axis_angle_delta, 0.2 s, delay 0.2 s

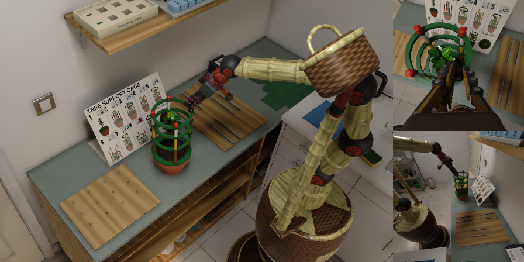R 495 314 406, 43 27 -86, 53 -85 0, 17. Camera -411 935 1463, 54 -39 -75, -53 -85 6

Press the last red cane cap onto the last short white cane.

position: -0.1 -0.1 -0.4; rotation: 0.64 0.39 0.66 0.2; gripper: 0.0
